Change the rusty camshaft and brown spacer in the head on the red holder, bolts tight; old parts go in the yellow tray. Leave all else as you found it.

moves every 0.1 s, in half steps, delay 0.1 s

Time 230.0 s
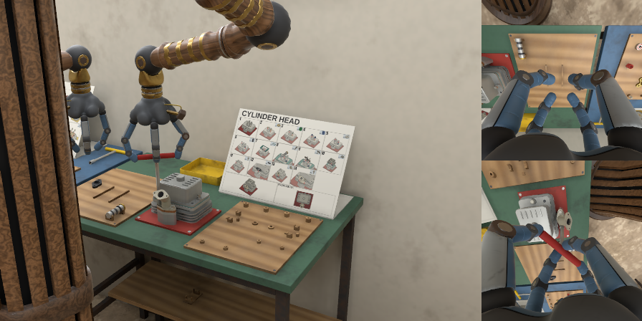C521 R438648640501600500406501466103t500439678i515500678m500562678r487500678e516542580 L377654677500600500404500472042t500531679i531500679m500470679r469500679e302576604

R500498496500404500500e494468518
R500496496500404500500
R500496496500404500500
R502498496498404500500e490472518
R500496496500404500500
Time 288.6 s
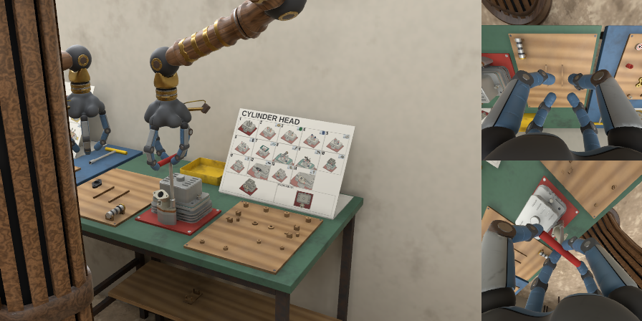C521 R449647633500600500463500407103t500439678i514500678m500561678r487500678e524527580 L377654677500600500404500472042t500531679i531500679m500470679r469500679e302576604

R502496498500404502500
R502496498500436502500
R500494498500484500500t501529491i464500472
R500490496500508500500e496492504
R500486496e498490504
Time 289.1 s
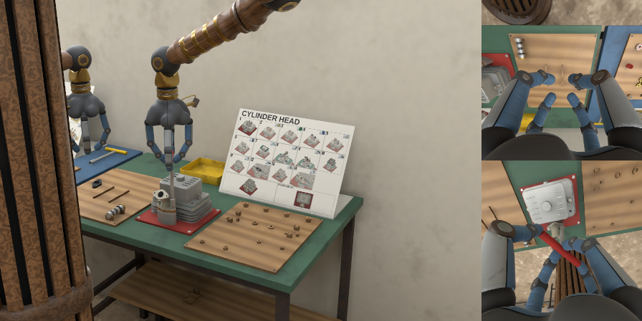C521 R449647634500600500505500400103t500439678i514500678m500561678r487500678e523523582 L377653677500600500404500472042t500531679i531500679m500470679r469500679e302576604

R500488496502528500500
R500492496500566500500
R500494496500588500500e504524490
R500496496500594500500
R498498496500596500500e502528490
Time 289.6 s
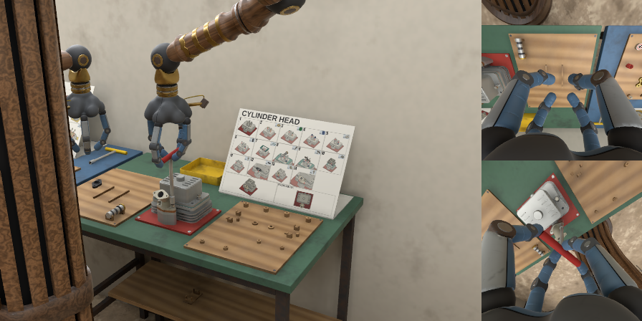C521 R449645633499600500447500415103t500439678i514500678m500561678r487500678e525527579 L377653677500600500404500472042t500531679i531500679m500470679r469500679e302576604

R498498498500596500500
R498498498500594500500e500532488
R500498496500594500500
R498500496500596500500e498532488
R498500496500596500500
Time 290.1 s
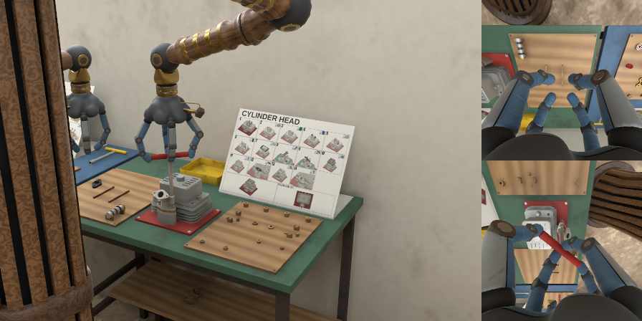C521 R448645633499600500400499491103t500439678i514500678m500561678r487500678e526536575 L377654677500600500404500472042t500531679i531500679m500470679r469500679e302576604

R500498498500596500500
R500498498500598500500e496538484
R498498498500600500500
R498498498500600500500e494538484
R500498496500600500500
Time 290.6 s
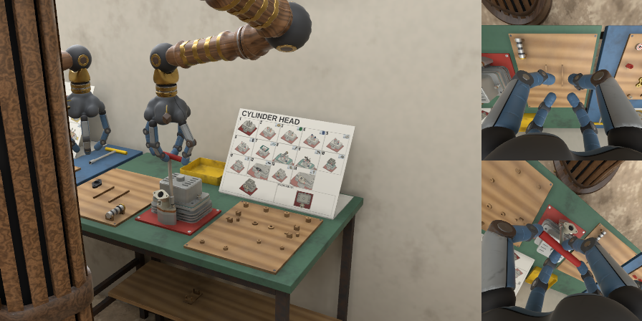C521 R448645634499600500435500576103t500439678i514500678m500561678r487500678e526547569 L377654677500600500404500472042t500531679i531500679m500470679r469500679e302576604

R500496498500598500500e490542480
R500498498500598500500
R500500498500598498500e486542480
R500500498502600498500
R500498498502600500500e484544476
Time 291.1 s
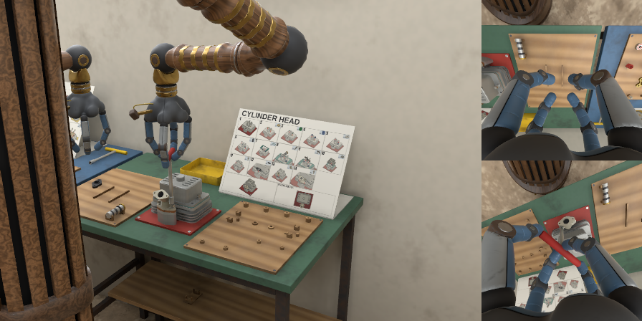C521 R449645634500600500526500597103t500439678i514500678m500561678r487500678e523559563 L377654677500600500404500472042t500531679i531500679m500470679r469500679e302576604

R500498496500602500500
R502498496500604500500e476546474
R500498496502604500500
R500498498502604498500e470548474
R500498496500604500500
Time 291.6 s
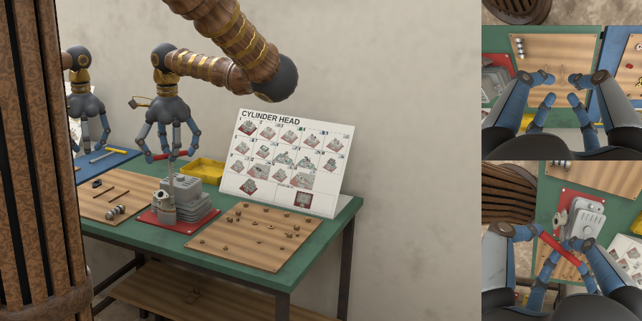C521 R449645634500600500595500530103t500439678i514500678m500561678r487500678e517573554 L377654676500600500404500472042t500531679i531500679m500470679r469500679e302576604

R500498496500604500500e464546475
R500498494500604498500
R500500496500586498500e466534481
R500502496502546500500
R500504496
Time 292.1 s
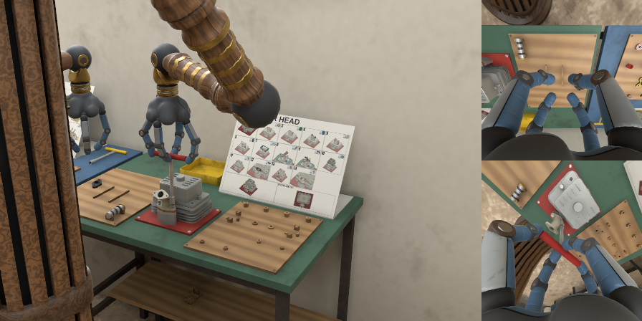C521 R449645634499600500587501452103t500439678i514500678m500561678r487500678e508584548 L377654677500600500404500472042t500531679i531500679m500470679r469500679e302576604

R500508496
R500508498500498498500
hold
hold
R500498496
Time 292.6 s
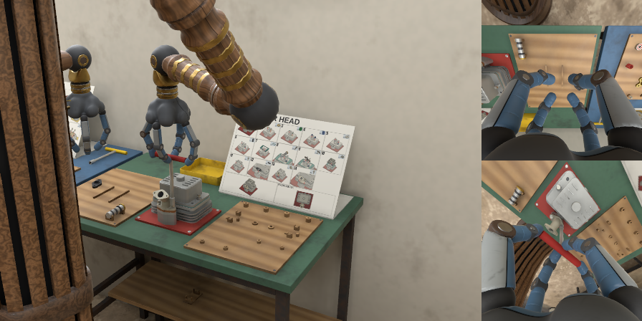C521 R449646634500600500587500451103t500439678i514500678m500561678r487500678e508584548 L377654676500600500404500472042t500531679i531500679m500470679r469500679e302576604

R500492494
R500492496
R500494496
hold
hold
hold
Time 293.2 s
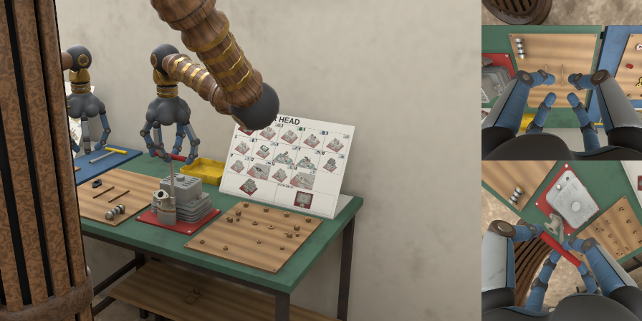C521 R449645634500600500588500452103t500439678i514500678m500561678r487500678e508584548 L377654677500600500404500472042t500531679i531500679m500470679r469500679e302576604

hold
R500500496
R498506496
R498508496
R500504496
hold
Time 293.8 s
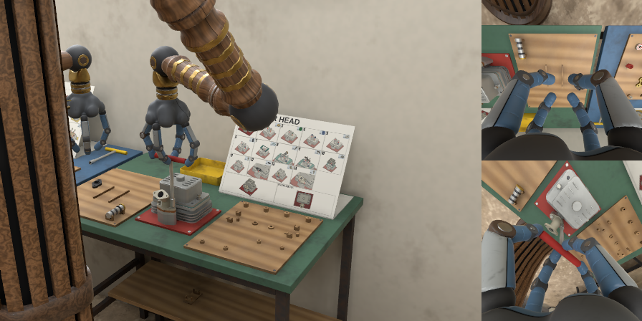C521 R449647634500600500588500452103t500439678i514500678m500561678r487500678e507584547 L377654677500600500404500472042t500531679i531500679m500470679r469500679e302576604

hold
hold
R500498498500456502500e522476518
R500498498500410502500
R500496498500394500500e541448535
R500496498500394500500
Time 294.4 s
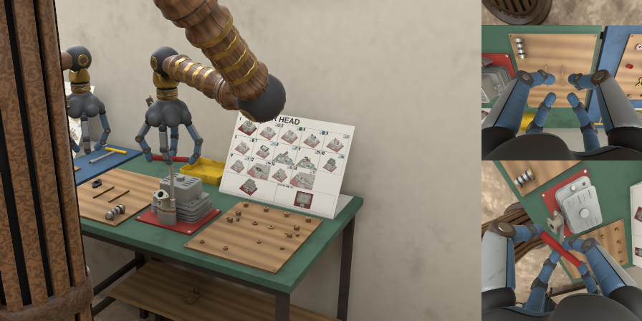C521 R449647634501600500600499504103t500439678i514500678m500561678r487500678e514577552 L377654677500600500404500472042t500531679i531500679m500470679r469500679e302576604

R500496498500394502500e535448533
R500496496500394502500
R500496496500396502500e525448534
R500496498500398502500
R498496498500400502500e517448534
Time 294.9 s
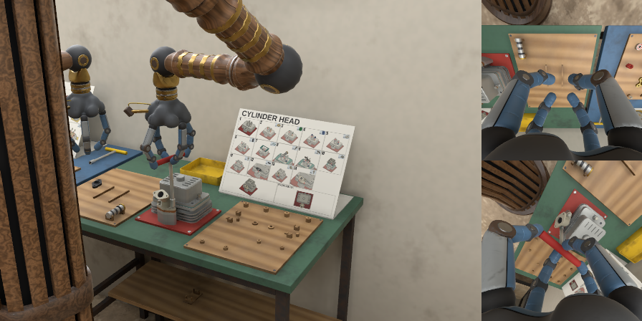C521 R449647634500600500549500587103t500439678i514500678m500561678r487500678e522563560 L377653677500600500404500472042t500531679i531500679m500470679r469500679e302576604

R498496498500400500500
R500496496500400500500e508452532
R500496496500400500500
R500496498500398500500e504454528
R500496498500398502500
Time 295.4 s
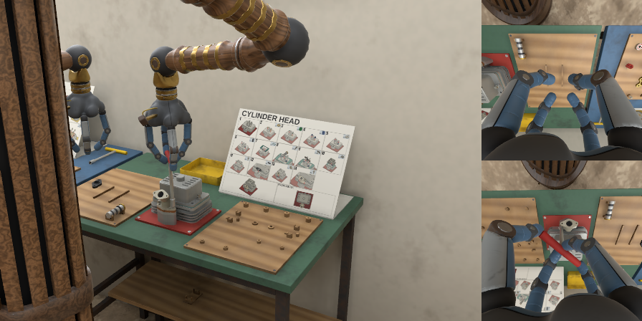C521 R449647634500600500455500589103t500439678i514500678m500561678r487500678e525550568 L377654677500600500404500472042t500531679i531500679m500470679r469500679e302576604

R500496496500400502500e502456526
R498498496500404500500
R498498496502404500500e498460524
R500496496500404502500
R500496498500404502500
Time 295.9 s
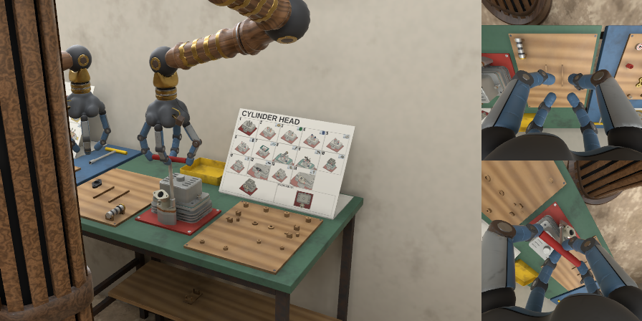C521 R449647633500600500401500516103t500439678i514500678m500561678r487500678e526538574 L377654677500600500404500472042t500531679i531500679m500470679r469500679e302576604

R500496496500404502500e496466518
R498498496500404502500
R498496496502404502500e494466518
R500496494500404502500
R500496496500404500500
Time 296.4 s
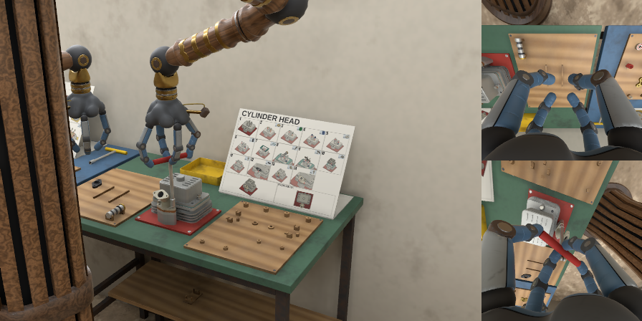C521 R449647633500600500429500430103t500439678i514500678m500561678r487500678e525529579 L377654677500600500404500472042t500531679i531500679m500470679r469500679e302576604

R500498496500404500500e490472516
R502498496500404502500
R502496498500404502500e490474514
R500496498500428500500
R500496498500474500500
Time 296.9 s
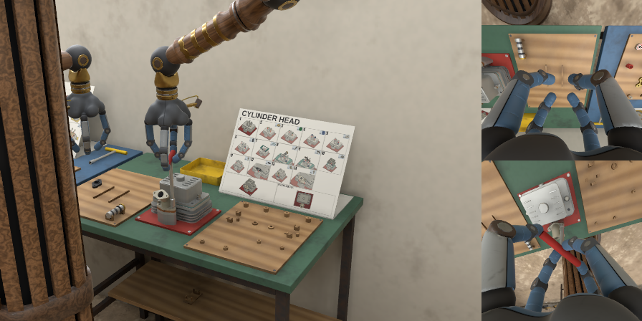C521 R449647633500600500506500400103t500439678i514500678m500561678r487500678e522522583 L377654677500600500404500472042t500531679i531500679m500470679r469500679e302576604

R500492498500504502500
R502486496500508500500
R500486496500522500500
R498490496500558500500e502510496
R500494496500586500500e504520492
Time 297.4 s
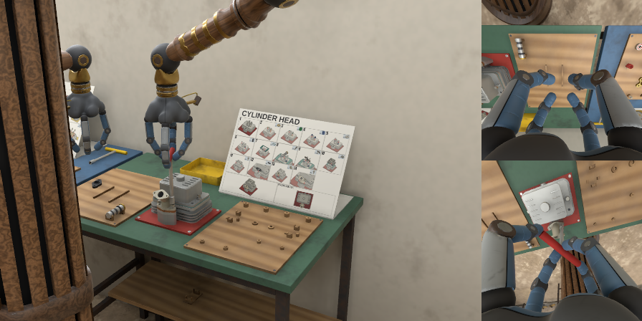C521 R449645633500600500484500401103t500439678i514500678m500561678r487500678e524523582 L377654677500600500404500472042t500531679i531500679m500470679r469500679e302576604

R500496498500594500500
R500498498500594500500e504526490
R500500496500596500500
R500498496500594500500
R498498496500594500500e500532488
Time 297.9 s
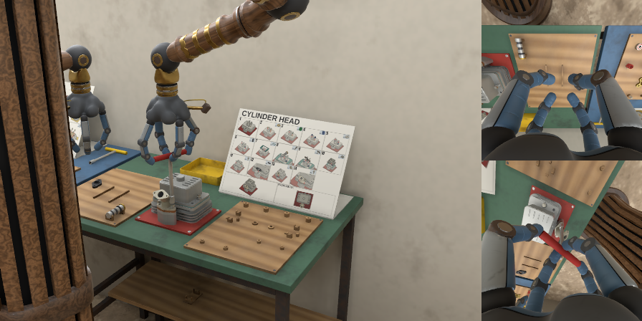C521 R449645633499600500412499452103t500439678i514500678m500561678r487500678e526531577 L377654677500600500404500472042t500531679i531500679m500470679r469500679e302576604

R498498498500596498500
R498498498500594500500e498532488
R500498498500594500500
R502498498500596500500e500534484
R500500496500598500500
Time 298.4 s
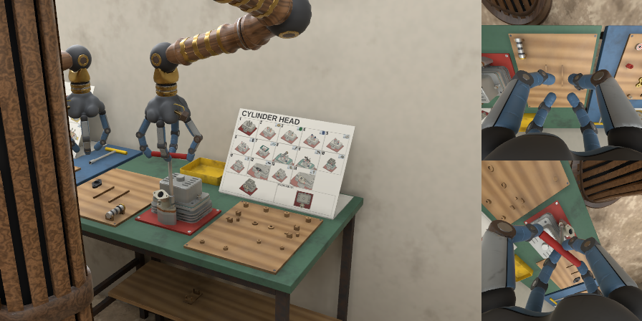C521 R449645634500600500409500542103t500439678i514500678m500561678r487500678e527540573 L377654677500600500404500472042t500531679i531500679m500470679r469500679e302576604

R500498498500598500500e496538484
R500498496500598500500
R500498498500598500500e494540480
R500498498500600500500
R500498496500600500500e490542480
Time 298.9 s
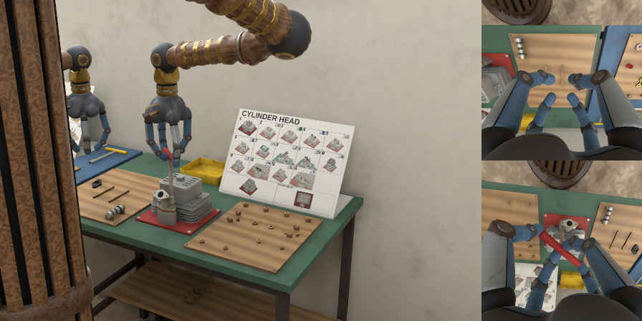C521 R449645634499600499482500598103t500439678i514500678m500561678r487500678e526551567 L377653677500600500404500472042t500531679i531500679m500470679r469500679e302576604

R500498496500598498500t501529492i463499471m502459486
R500498498500598498500e484544478
R500498496502602500500
R500498496502604500500e482546472
R500498496500604500500
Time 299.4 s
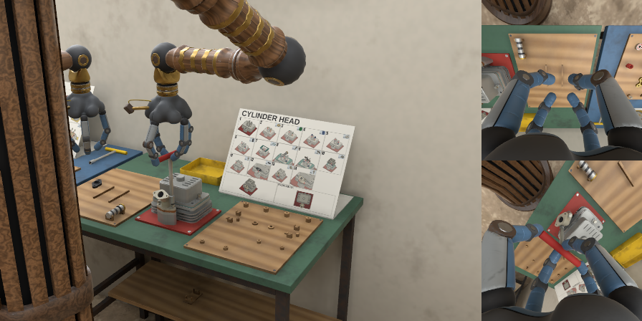C521 R449645634499600500572501570103t500439678i514499678m500561678r487500678e522564559 L377654677500600500404500472042t500531679i531500679m500470679r469500679e302576604

R502498496500604498500e472546476
R500500496500604498500
R500498496500604500500e468548474
R500500494500604500500
R500498496502596498500e464540479
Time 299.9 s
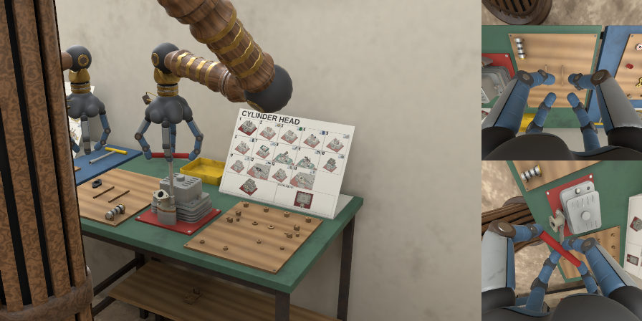C521 R449645634499600499597501476103t500439678i514499678m500561678r487500678e513578551 L377654677500600500404500472042t500531679i531500679m500470679r469500679e302576604

R498502496502558498500
R498504496500520498500
R500508496
R500508498502498500500
hold
